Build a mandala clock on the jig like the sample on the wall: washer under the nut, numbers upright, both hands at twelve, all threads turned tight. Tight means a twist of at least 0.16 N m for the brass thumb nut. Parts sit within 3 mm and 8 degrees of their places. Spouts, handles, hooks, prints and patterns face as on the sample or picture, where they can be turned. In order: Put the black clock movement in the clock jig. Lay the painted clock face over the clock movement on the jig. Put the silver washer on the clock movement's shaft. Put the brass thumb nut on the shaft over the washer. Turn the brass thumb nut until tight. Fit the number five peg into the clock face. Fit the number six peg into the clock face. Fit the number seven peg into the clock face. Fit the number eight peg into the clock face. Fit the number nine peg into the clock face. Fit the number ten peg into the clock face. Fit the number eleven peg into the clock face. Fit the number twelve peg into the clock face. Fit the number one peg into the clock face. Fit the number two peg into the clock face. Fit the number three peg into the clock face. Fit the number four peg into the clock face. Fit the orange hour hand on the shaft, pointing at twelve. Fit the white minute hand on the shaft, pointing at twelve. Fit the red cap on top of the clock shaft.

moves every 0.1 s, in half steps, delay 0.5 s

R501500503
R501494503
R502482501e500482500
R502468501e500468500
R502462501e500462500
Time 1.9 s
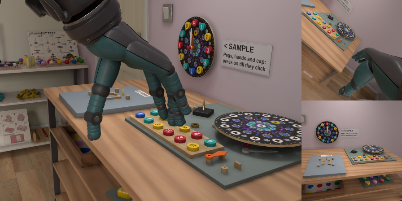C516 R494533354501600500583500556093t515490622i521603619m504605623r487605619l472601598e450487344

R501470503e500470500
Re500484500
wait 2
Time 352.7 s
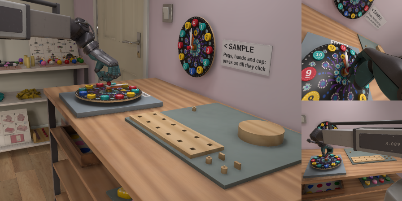C516 R460565552500600500600500490000t517542604i520554603m506536587r492532578l482532570e424512527

R504526500i500495500m500498496r500499496l502499496
R504512500m500498496r500499496l501499496
R504498500t501505501m500499496r500499496l501499496
R504484500i498498501m500499496r500499496l500500497
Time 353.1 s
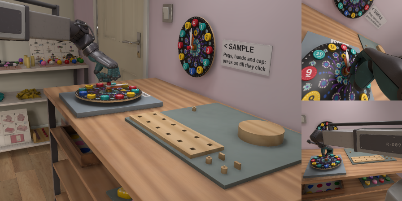C516 R459566552501600501599500490000t517542599i521551598m506535584r492531576l482532568e423514527

R503480499t502506500i498497500m500499496r500499496l500500497
R501484498t502507498i499495497m500499496r500499496
Ri501494496m500499496r500499496l500500498
Rm500500497r500500496l500501498
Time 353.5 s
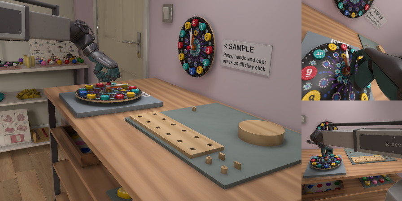C516 R459566552500600501600500490000t517542599i523549599m507532580r492530572l484530563e424514527

Rm500500497
R495502496t502507496m500501498r499500497
R481502488m500501498r499500497
R463506476t501505498i500496497m500500497r500500497l501500499
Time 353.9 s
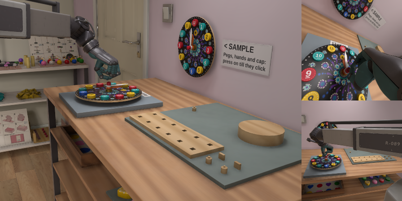C516 R460563552500600500600500490000t517542603i520551602m507531575r492529568l483530559e424511527

R446510464t501500500i500500499m500500498l501500500
R435516458m500501502r500501500l501500503
R431524458i501500499m500501505r499501503l500500505
R440528462m500501506r499501504l500500506
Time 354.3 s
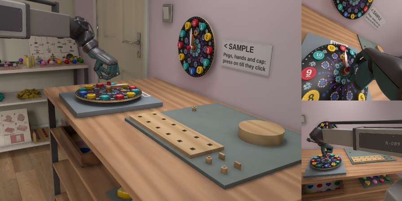C516 R458563551500600500600500490000t517542603i521551602m507532571r492529565l483531557e422511526

R455530473i500499499m500501505l500500505
R475526483m500501504r500500502l501500504
R490518494
R500508500
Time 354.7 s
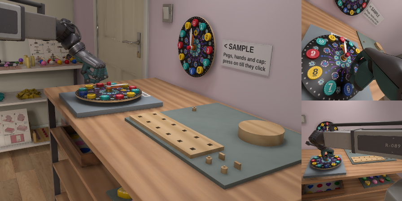C516 R444567543500600500600500490000t517541603i521553602m507533572r492529565l483531558e410514518

R502504501
R501502503
R500500504
R500500504
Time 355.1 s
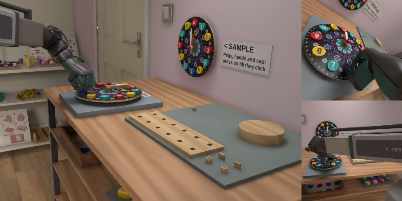C516 R437572539500600500600500490000t517541603i520553602m507534577r492530570l483530562e404518513

R501500503
R501498503
R502492501
R503486499
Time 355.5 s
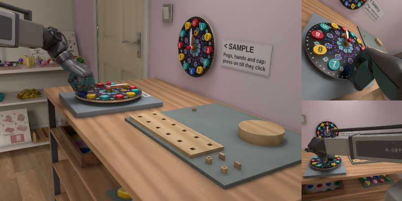C516 R437573539500600500600500490000t517541603i520553602m507534578r492530570l483530562e404519514

R503486499
R503490499
Ri500498499
R503498499
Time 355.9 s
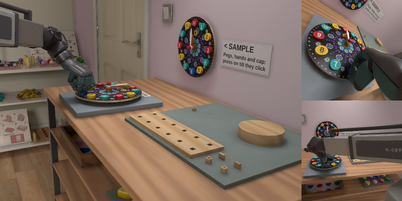C516 R437572540500600500600500490000t517541603i520553602m507534578r492530570l483530562e404518515

hold
hold
R503504499
R503508497
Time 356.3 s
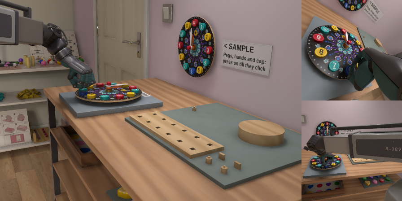C516 R437570540500600500600500490000t517541603i520552602m507534578r492530570l483530562e404516515

R506512496
R506514496
R506514496
R505510498
hold
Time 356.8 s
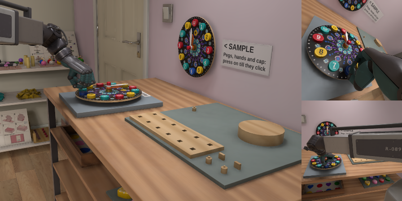C516 R437570540500600500600500490000t517541603i520552602m507534578r492530570l483530562e404517514

R501504503t501505499i501496498l500501502
R500504504t501508497i501494496m500499498r500500497l500501500
R500504506i501494496m500499496r500499496l501500498
R500504506t502506497m500499496l501500497
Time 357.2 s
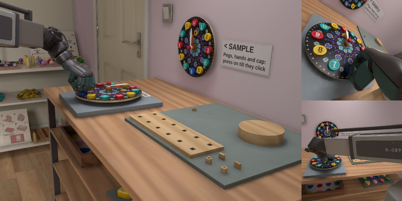C516 R437573539500600500600500490000t517541603i520552602m507534578r492530570l483530562e404519514

R500502504t502501500i500499499m500499496r500499496l501500496
R500498504t502499501i501501500m500500497l501500498
R501492503t502502499i501498498m500500501r500501499l501500502
R502488501t502506497i501494496m500500501r500501499l501500502
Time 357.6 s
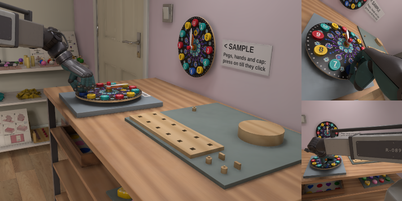C516 R437573540500600500600500490000t516542602i521551601m507533577r492530570l483531562e404519514

R503486499t502507496m500500499r500501498l500500501
R503490499r499500497l500500499
Rm500500497r499500496l500500498
Rt502507497i501494497
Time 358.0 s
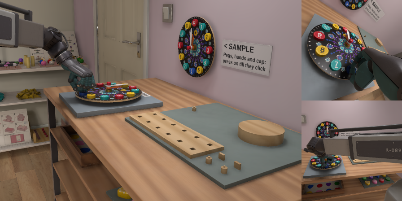C516 R437573541500600500599500490000t516541603i521553602m507533572r492529566l483531558e404519515

hold
Rt501502499i500499499m500499498r500499497l501500498
R503502497t501500500i500500499m500500501r500500499l501500501
R503506497m500501504r500501502l501500504
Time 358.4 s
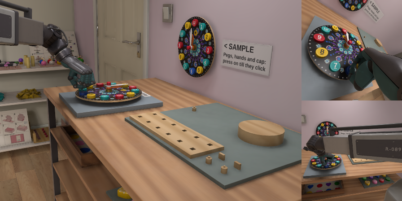C516 R437570541500600500600500490000t517542602i520551601m507533572r492529566l483531558e404517515

R504510495m500501506r500501504l501500506
R505512493m500501506r499501504l501500506
R505512493
R506508496r499500501
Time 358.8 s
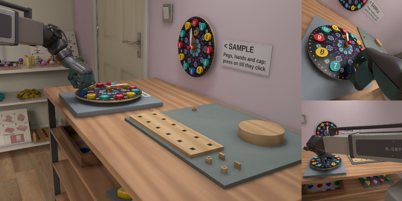C516 R437570541500600500600500490000t517542603i520552601m507532570r492529563l483531556e404517515

R505506498t500502499m500500502r500500501l500501503
R502506501t501505498i501496498m500500501r500500499l501501501
R500504504t501507497i501495497m500500497r500500496l501500498
R500504506m500499496l501500497
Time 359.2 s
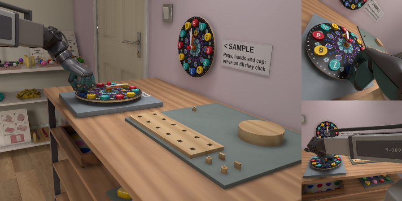C516 R437573539500600500600500490000t517541603i521552601m507533577r492530569l483530561e404519514

R500504506m500499496r500499496l501500497
R500502506t501500501i497501501m500499496r500500496l501500496
R500498504t501498502i497503501m500500497l501500499
R501492503m500501501r500500499l501500502
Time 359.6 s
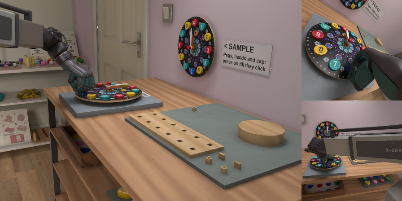C516 R437573540500600500600500490000t517542602i522551601m507533578r492530570l483531562e404519514

R502488501i500500499m500501504r500500502l501500505
R503486499t501501499i501498499m500501505r499500503l500501505
R503490499t501505497i501495497m500500503r499500501
Rt501506496i500494496m500500498r500500497l501500500
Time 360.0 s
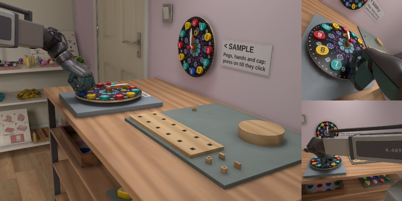C516 R437573541500600500599500490000t516543602i522552601m507532573r492529566l483531558e404519515

Rt501504498i500497498m500499496l501500496
Rt501499501i499501501m500499496r500500496
Ri499502501m500500499l501500500
R503492499t500499500m500501502r499500501l501500503
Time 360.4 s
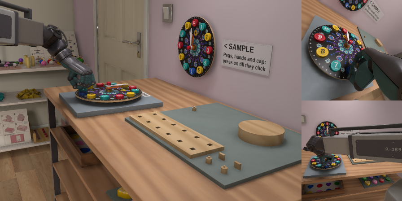C516 R437571541500600500600500490000t517541603i521553601m507533576r492529569l483531561e404517515

R504482500m500501504r500500502l501500505
R513466495t500503498i500497498m500501504r500500503
R527452487t501505498i500496498m500500502r500500501l500500502
R551440478t501495507i498504508m500500503r499500502l500500502
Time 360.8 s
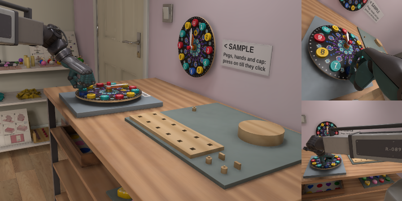C516 R437570541500600500600500490000t517541603i522552601m507532573r492529566l483531558e404517515

R570436467t499472519i497526520m500501507r499501503l500501505
R587436458t495455519i498549517m499503508
R595438455t500457512i496544509m499503508r500501503
R597442454t500472502r500501503l500501502
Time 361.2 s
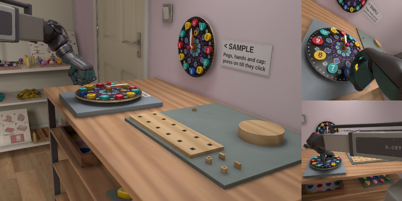C516 R438565540500600500600500490000t517541602i521552601m507534577r492529569l483530562e404514515

R600446453t501486499i498510498r500501503l500501502
R597452454r500501503l500501502
R591460458t499498499l500501502
R570472467l500501504
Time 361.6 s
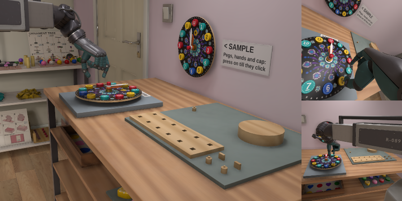C516 R453552533499600500600501490036t514510622i518586621m506535584r491530573l482531565e415503509

R546484478t500501500r500500501l500500503
R522492490l500500501
R508498497l500500501
R503500499
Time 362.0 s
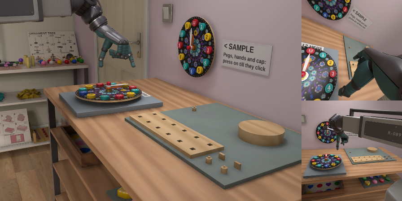C516 R474541523499600500600501490066t515489622i516603619m506536587r491532577l482532567e432493501

hold
R503502499
R497508501500494500500
R490518504499486502500
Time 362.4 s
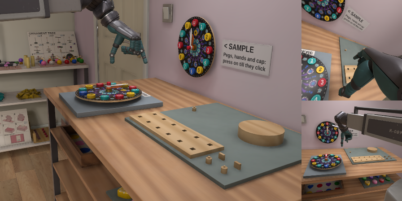C516 R482537519500600500600500490066t515490622i516604619m506536587r492532578l482532570e441489497

R479534509500476506500
R472548514499466508500
R468558515499458508500
R465560516501454509500i499500500
R463560515501456509500
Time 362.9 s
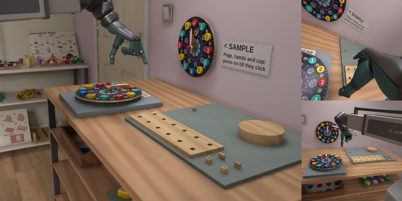C516 R481539519500600500600500493065t515490622i516604619m506536587r492532578l482532570e441490497

R467558517500458506500
R476552511500468506500
R484542506500478506500
R492528503500488504500
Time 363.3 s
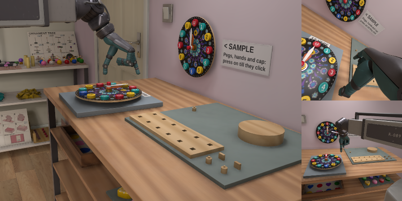C516 R474549523495600497598505519065t515490622i516604619m506536587r492532578l482532570e438497494

R497516501
R503506499502500501500
hold
hold
